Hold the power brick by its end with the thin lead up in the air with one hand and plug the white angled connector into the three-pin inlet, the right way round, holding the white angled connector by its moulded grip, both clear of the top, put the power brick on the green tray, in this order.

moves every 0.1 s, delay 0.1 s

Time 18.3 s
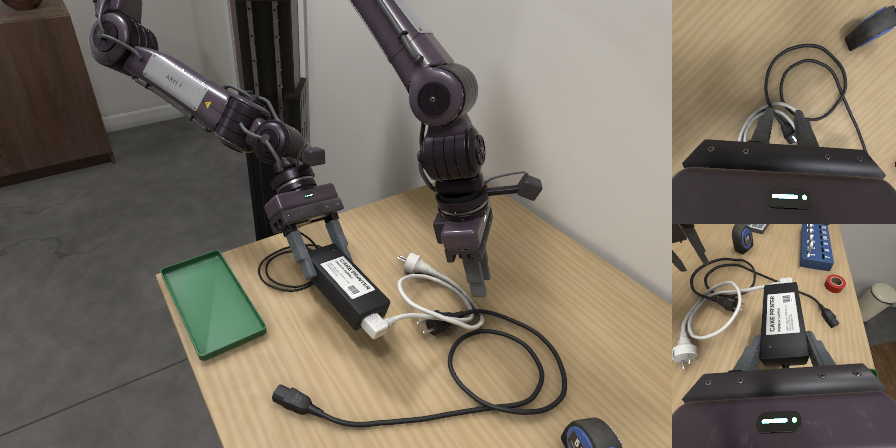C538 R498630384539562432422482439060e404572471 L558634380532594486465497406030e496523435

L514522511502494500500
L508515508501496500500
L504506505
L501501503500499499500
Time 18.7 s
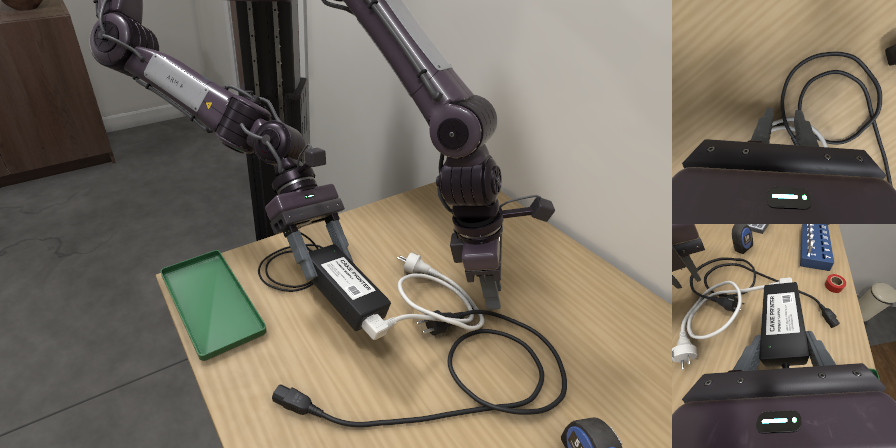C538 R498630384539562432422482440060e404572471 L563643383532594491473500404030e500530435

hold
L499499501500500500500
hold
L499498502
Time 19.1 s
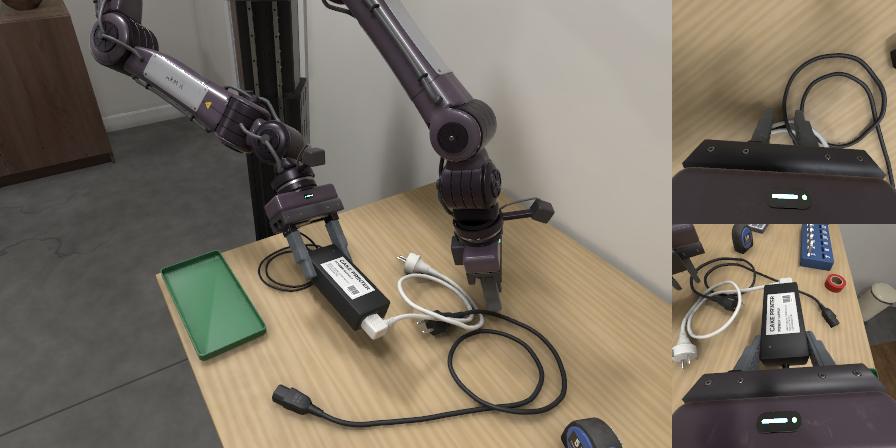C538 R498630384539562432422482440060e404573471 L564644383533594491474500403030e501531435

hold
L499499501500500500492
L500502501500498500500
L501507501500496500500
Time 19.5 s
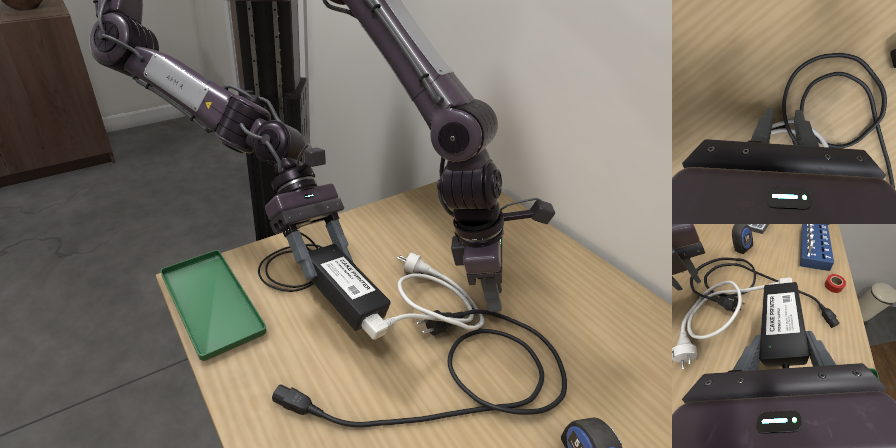C538 R498630384539562432422482440060e404572471 L564644383533594491474500403030e501531435

L503512501500494500500e514518504
L503514501500493500500e516522505
L503512501e515518505
L502509501499498500500
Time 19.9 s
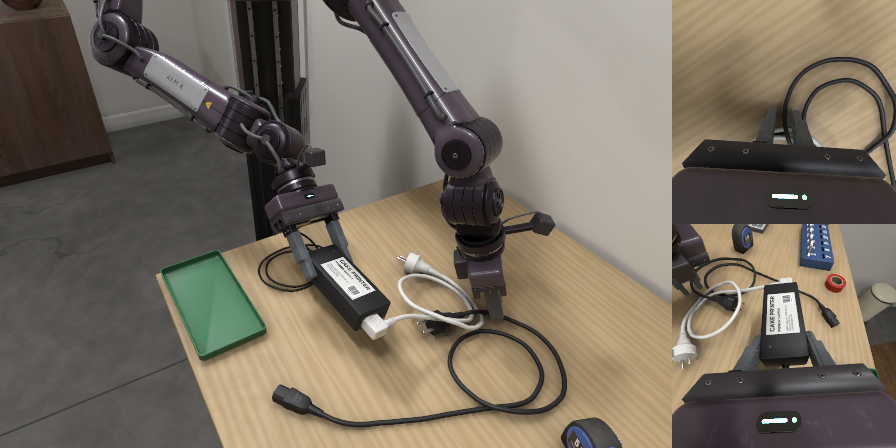C538 R498630384539562432422482439060e404573471 L566651383533594495483501401022e507538437

L502505502
L500502502
L499500501
hold
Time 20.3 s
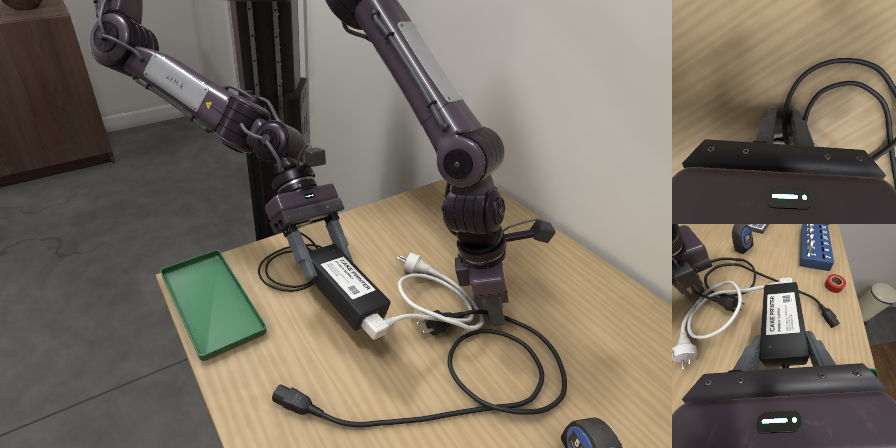C538 R498630384539562432422482440060e404573471 L567653383534594494484500401022e509540437

L499499502
L499499502500500500478
hold
hold
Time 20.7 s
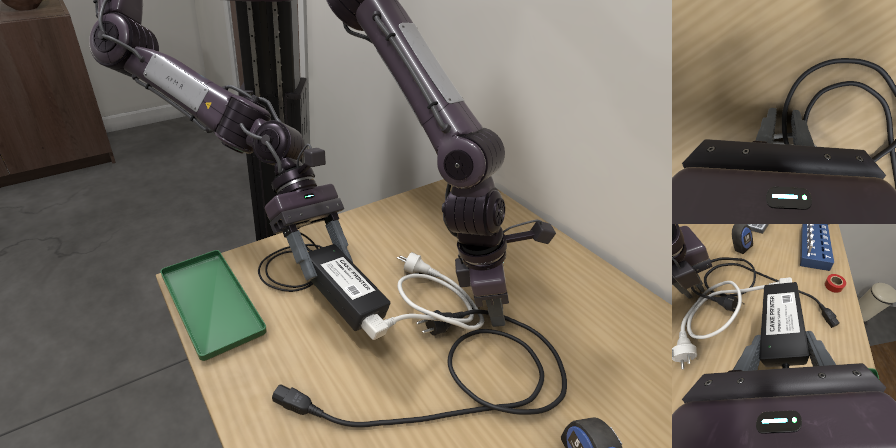C538 R498630384539562432422482440060e404573471 L567653383534594495484500401022e509540437

hold
hold
hold
hold
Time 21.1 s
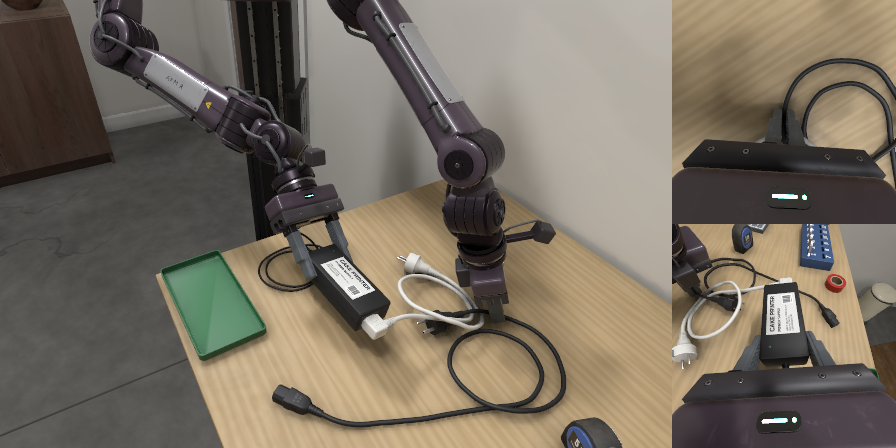C538 R498630384539562432422482440060e404573471 L567653383534594495484500401006e509540437

hold
L497493505501504505500
R498498501 L496488507502509510500
R493498499499500498500 L497486508503510512500
R486499495499501498500 L497487508503509512500
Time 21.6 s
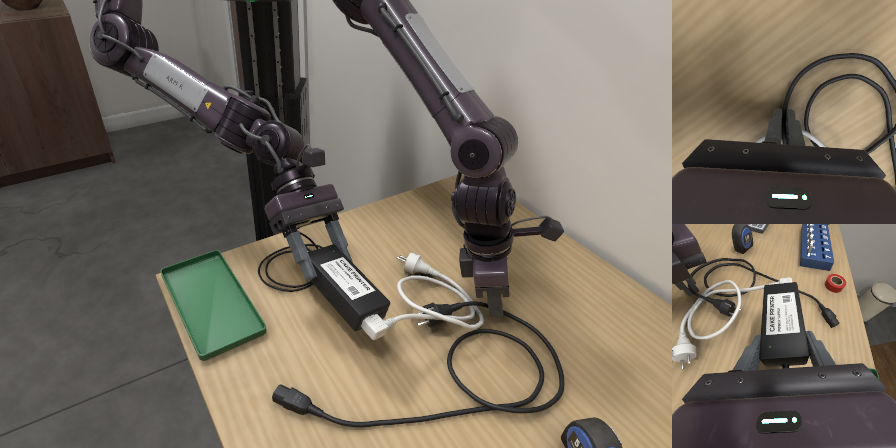C538 R497630384539562432422483440060e403573471 L566650385521598494474500404006e511536436

R478500491499501497500 L498490505502506507500
R472500488499502496500
R468500487499502495500
R469500488499502495500
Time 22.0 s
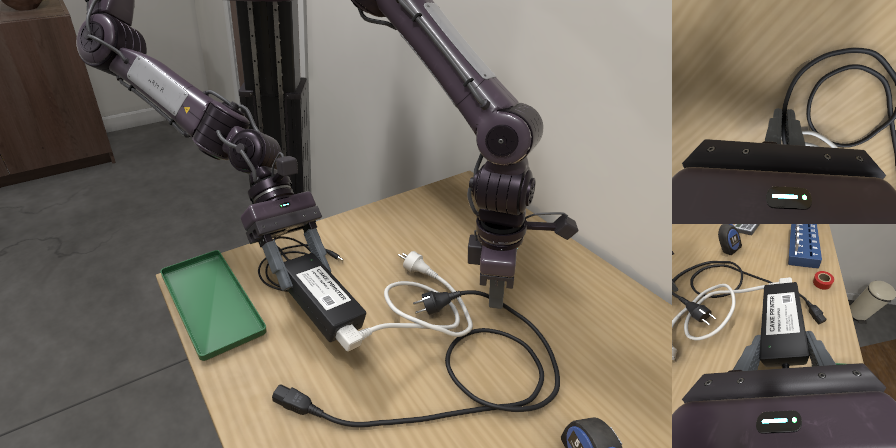C538 R486631378541560431420487441060e395573471 L565648385515599495469500405006e514535436

R469500488499502496500
R470500489499502496500
R470501490499502496500
R470501493499502496500
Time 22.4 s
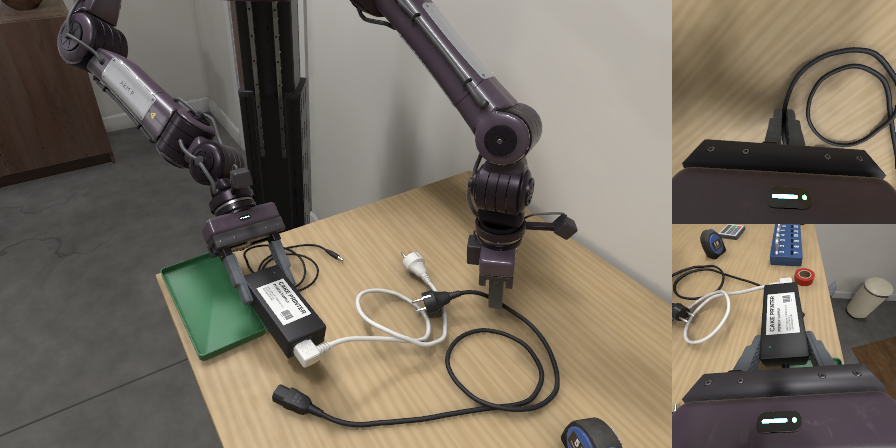C538 R475633373542558430418491443060e389573472 L565648385515599495469500405006e514535436

R469501498499502496500e486503506
R470502504499502496500e484504510
R472503511499502496500e482504512
R476502517499502496500e481505514
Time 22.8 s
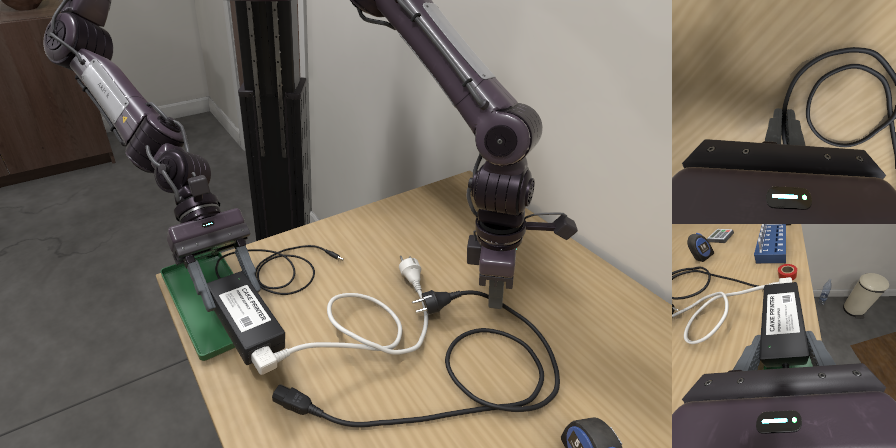C538 R460635374543556429416495446060e379574477 L565648385515599495469500405006e514535436

R480502521499502496500e482505516
R483502522e484504516
R487502518499501498500
R491501512499501498500
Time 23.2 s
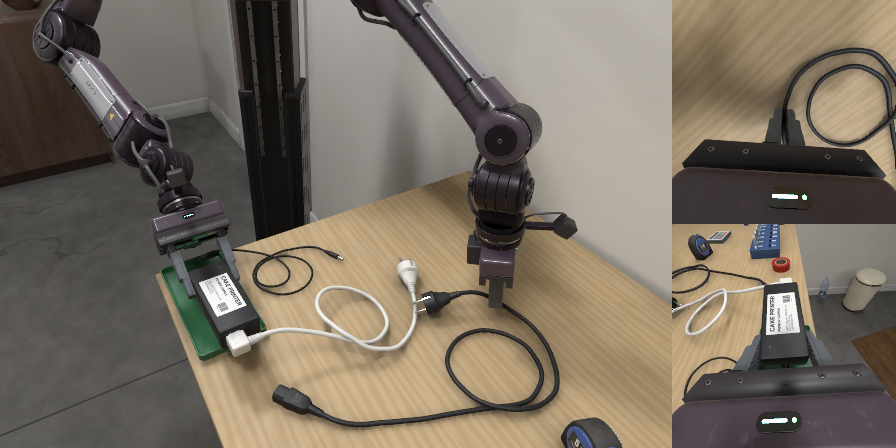C538 R453636381543554428415498448060e372576483 L565648385515599495469500405006e514535436

R495499507
R497499504
hold
hold
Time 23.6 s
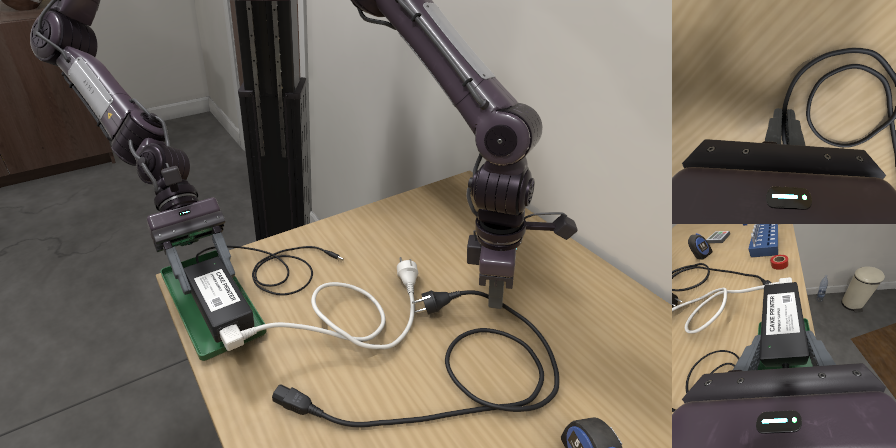C538 R451637384543554428414499448060e369576486 L565648385515599495469500405006e514535436

hold
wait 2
R500497501
hold
R499497501
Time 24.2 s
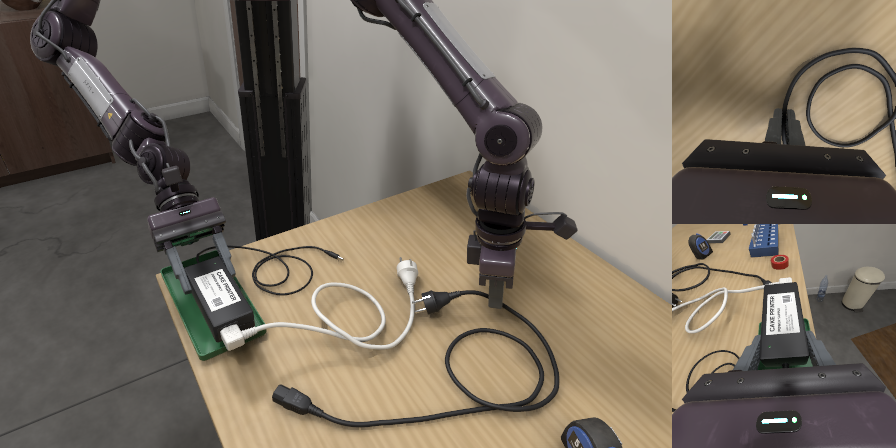C538 R452637383543554428414499448060e369576486 L565648385515599495469500405006e514535436

hold
hold
hold
R496500507499500498500 L498500502499500499500
R492504514 L497501502499500498500
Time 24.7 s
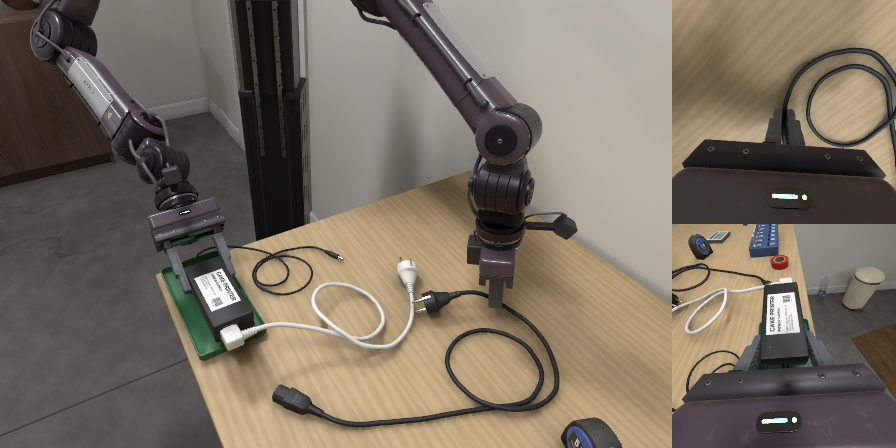C538 R451637383543554428414499448060e369576486 L565648385515599495469500405006e514535436

R487508521500499499500 L496503503499500496500
R484510525 L496504503498500495500
R486512523 L495504502498500494500
R490515519499500499500 L495503502498500494500
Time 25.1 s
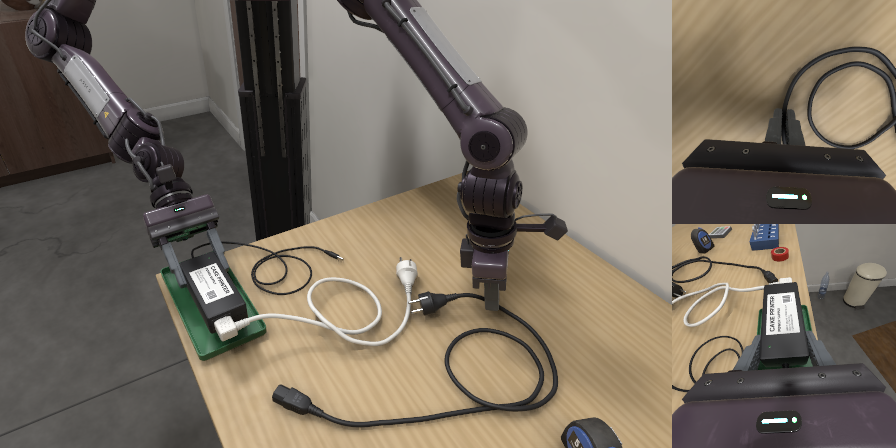C538 R446641393544554428415500448060e363576493 L564650386522597493469500405006e508537436

R494516512 L496504502498500494500
R497515506 L496505502498500494500
R499509502 L497504502498500495500
R499505501500500500516 L498502501498500497518
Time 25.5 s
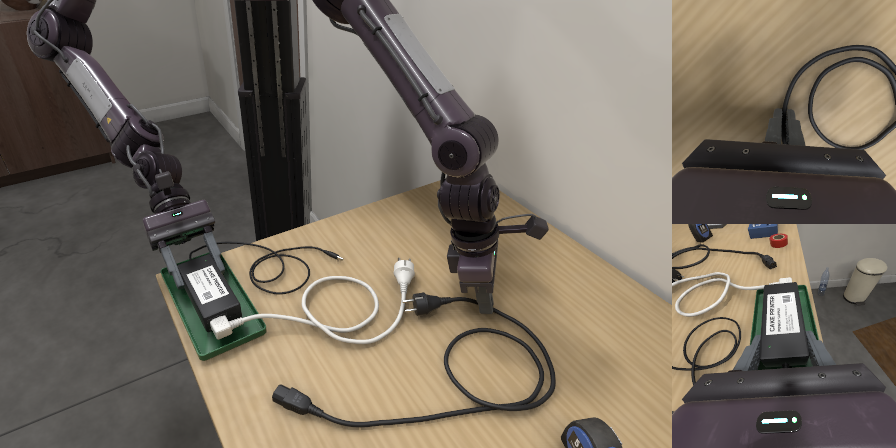C538 R444648396544554428415500448060e363577494 L562652386529595491469500405006e502538437

hold
hold
hold
hold
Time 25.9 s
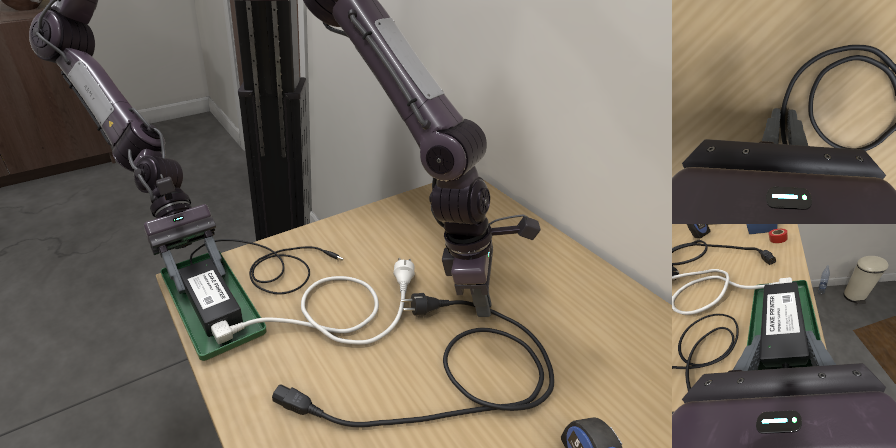C538 R444650396544554428415500448062e364577494 L562653386532594489469500405018e500539438

hold
hold
hold
hold
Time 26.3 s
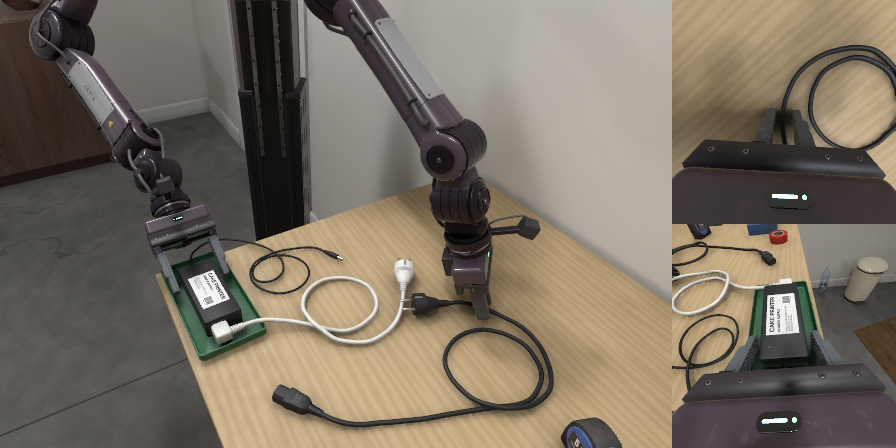C538 R443650396544554428415500448076e364577494 L562653386532594489469500405024e501539438

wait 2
R500500501
L500499502
hold
R500499501
hold
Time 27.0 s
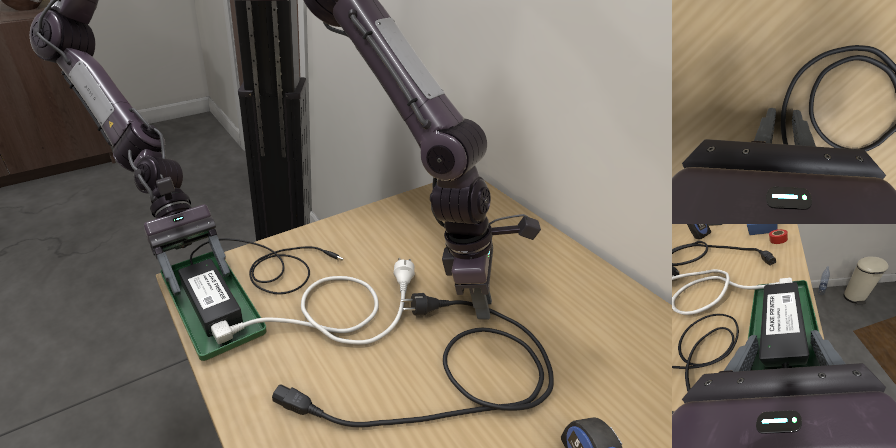C538 R444650396544554428415500448076e364577494 L562653386532594489469500405024e501539438

hold
Le499509503
Le495516507
L499499501e496519508
Le498518508
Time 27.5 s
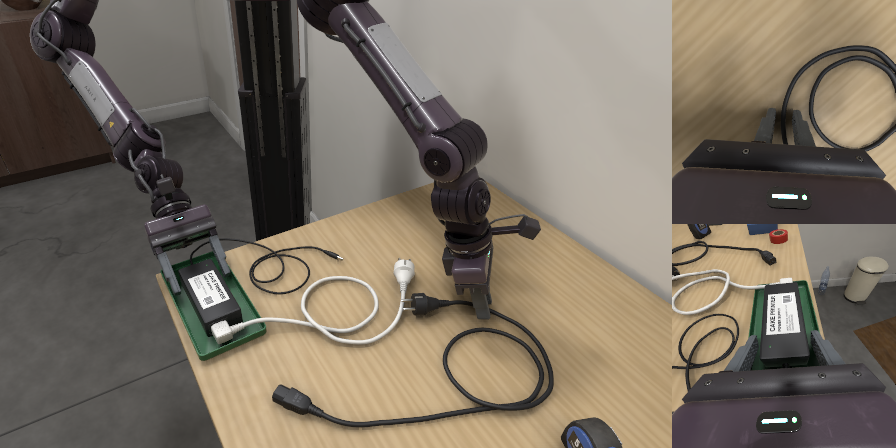C538 R444650396544554428415500448076e364578494 L562653386532594489469500405024e499542439

Le499518509
Le500518510
Le502517510
Le503517510
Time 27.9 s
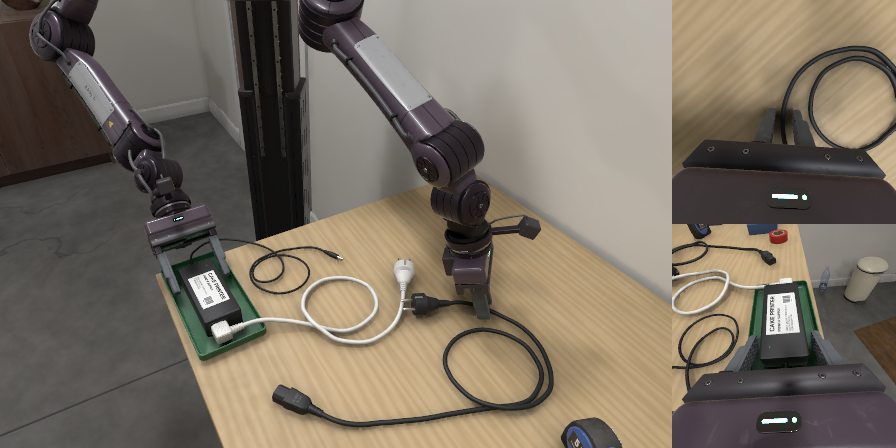C538 R444650396544554428415500448076e364577494 L562653386532594489469500405024e497552444

Le504517510
Le504516510
Le506515510
Le507514510
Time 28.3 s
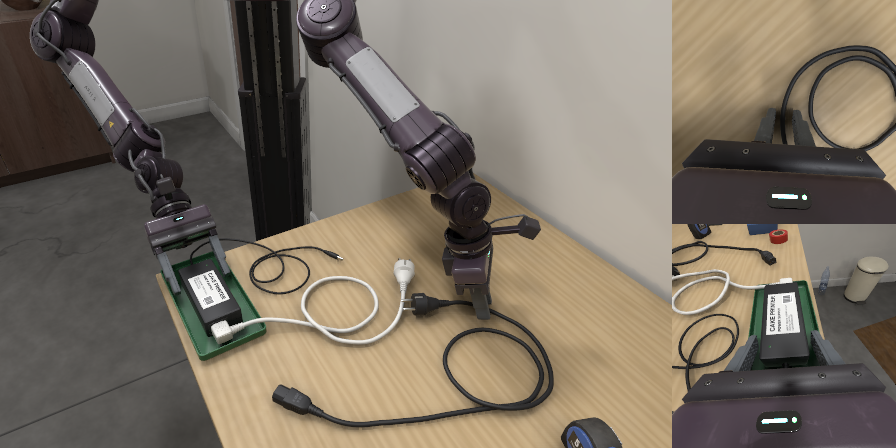C538 R444650396544554428415500448076e364578494 L562653386532594489469500405024e497558448

L500499501e507514510
L500499501e508514510
Le509513511
Le510513511
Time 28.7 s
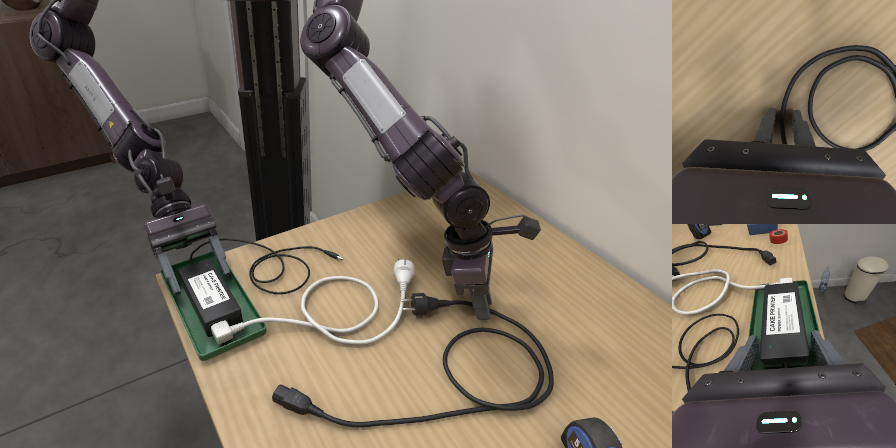C538 R444650396544554428415500448076e364578494 L562653386532594489469500405024e499565453

Le510512511
Le511512511
Le512511511
R499498502 L499498502e509508509
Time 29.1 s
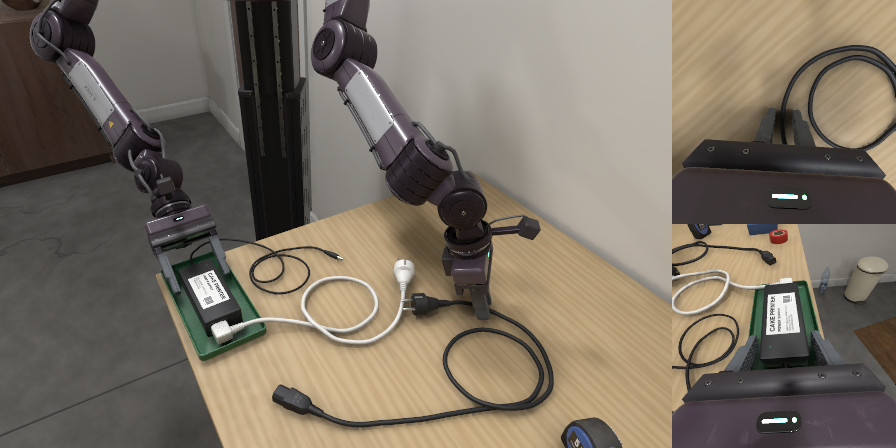C538 R444650396544554428415500448076e364578494 L562653386532594490469500405024e504572460

R498494505 L496492502e502504505
R496490508 L495484502499501499500
R492484512 L495473504498503496500
R490478515501500500500 L495466506497506494500
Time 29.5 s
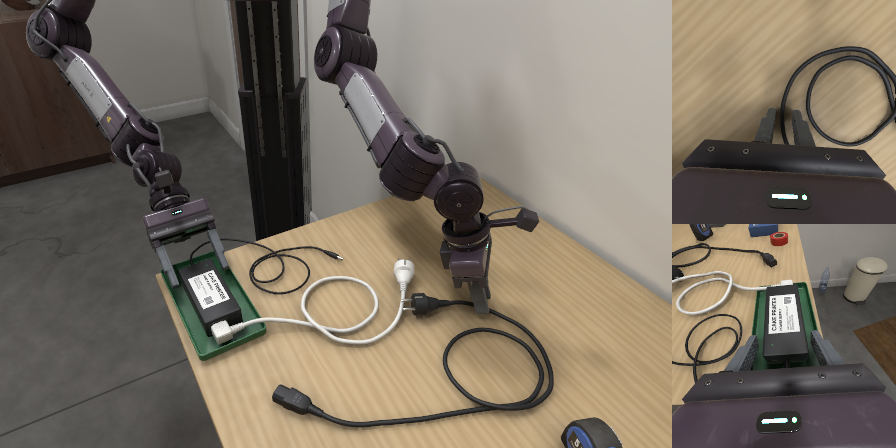C538 R442647399544554428415500448076e362577496 L561648387533594488468500405024e503574463

R490473517503500502500 L498464505496509491500
R490470518504500503500 L501467505495510489500
R490469519505500503500 L503469505494510488500e492513526
R490470518505500503500 L504471505494510488500e499514528
